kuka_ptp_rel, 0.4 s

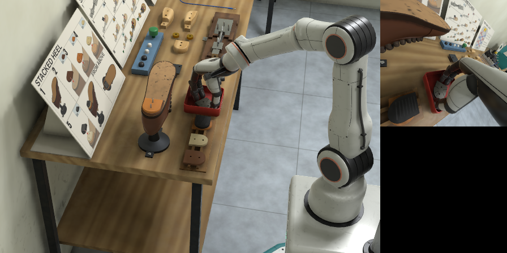R joints 41 5 123 -17 18 13, 485 -352 26, 1 1 -100, 68 -73 0, 56, tips 22 26 177, 34 103 179, 9 104 178, -15 61 79, -31 60 72. Torso joints 370. Camera 302 1293 1329, 11 -75 -65, -99 -16 2

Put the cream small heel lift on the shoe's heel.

PTP_REL {A1 -0.05, A2 -2.95, A3 -1.97, A4 1.32, A5 5.61, A6 -4.31}
GRIP(81.4)
SET_thumb({thumb_x -0.1, thumb_y -8.9, thumb_z 0.0})
SET_index({index_x 0.0, index_y 13.6, index_z 0.1})
SET_middle({middle_x 0.0, middle_y 12.2, middle_z 0.0})
SET_ring({ring_x 0.4, ring_y -3.8, ring_z 8.7})
SET_little({little_x 0.7, little_y -4.3, little_z 6.7})
